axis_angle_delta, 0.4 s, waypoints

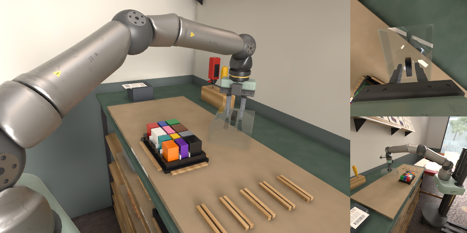R 722 -12 99, 0 1 -100, 41 -91 -1, 34. Base. Camera 37 -386 401, 66 64 -39, 70 -71 1

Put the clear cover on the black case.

position: 0.0 0.0 -0.1; rotation: -0.08 -0.89 -0.45 0.1; gripper: 0.0
base: 0.0 0.0 0.0
